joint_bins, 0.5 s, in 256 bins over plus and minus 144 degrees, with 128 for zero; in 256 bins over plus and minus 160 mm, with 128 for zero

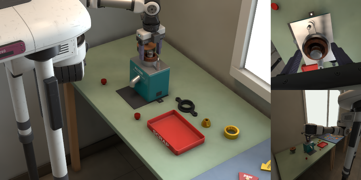R joints -74 99 92 109 82 85 55, 688 157 194, 0 0 -100, 100 0 0, 74. Torso joints 666. Base. Camera -245 -1120 1212, 44 66 -61, 83 -55 2

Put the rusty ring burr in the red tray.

128 128 128 128 128 128 128 79 128 128 128 128
